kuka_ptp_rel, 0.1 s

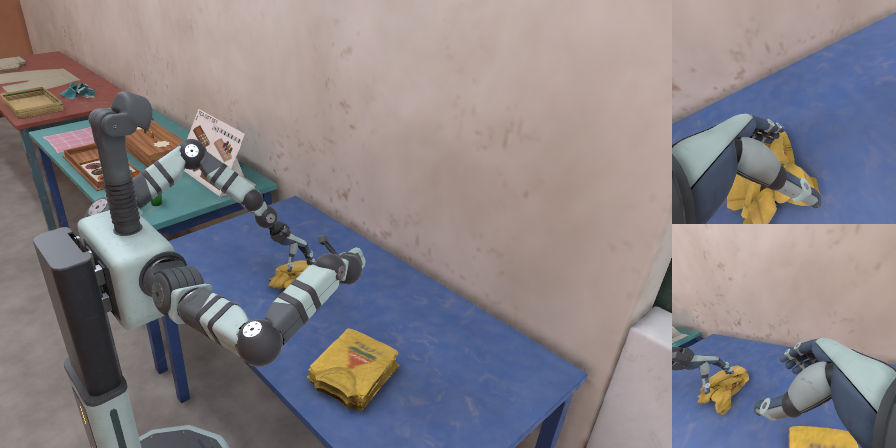R joints 166 86 31 105 44 -30 -33, 480 -314 326, 2 79 -62, 100 -2 1, 60, tips 13 3 105, 18 76 106, 3 75 105, -10 76 102. L joints 119 3 42 91 23 0 17, 552 -48 133, -16 -45 -88, -98 -6 20, 81, tips 13 10 103, 18 -89 104, 3 -90 105, -11 -90 102. Torso joints 734. Base. Camera -313 -1222 1151, 56 65 -51, 76 -64 2

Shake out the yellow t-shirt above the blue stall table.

R: PTP_REL {A1 0.13, A2 -0.06, A3 0.10, A4 0.04, A5 0.14, A6 -0.03, A7 0.14}
R: GRIP(60.2)
L: PTP_REL {A1 -0.62, A2 0.15, A3 2.26, A4 1.95, A5 5.02, A6 3.46, A7 -3.00}
SET_torso({t1 -1.3})
